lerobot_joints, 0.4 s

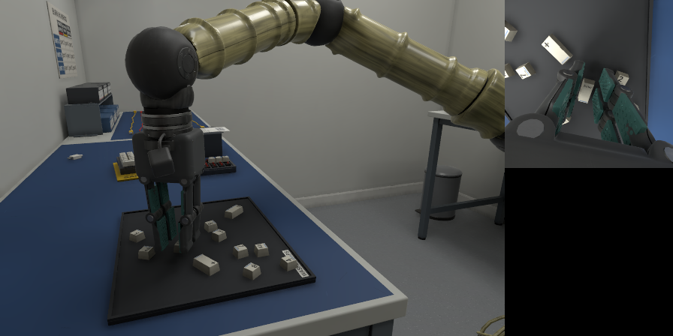R joints 120 14 64 86 -59 -76 -18, 774 79 903, 0 -1 -100, 98 -18 0, 24. Torso joints 444. Camera 652 521 1129, 3 -96 -28, -100 -3 -1
{"j1.pos": 119.7, "j2.pos": 14.3, "j3.pos": 64.0, "j4.pos": 86.4, "j5.pos": -59.4, "j6.pos": -76.5, "j7.pos": -18.3, "grip.pos": 21, "t1.pos": 443.7}

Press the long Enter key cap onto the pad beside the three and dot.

{"j1.pos": 119.4, "j2.pos": 14.4, "j3.pos": 63.6, "j4.pos": 86.4, "j5.pos": -59.5, "j6.pos": -76.0, "j7.pos": -18.4, "grip.pos": 21, "t1.pos": 443.7}
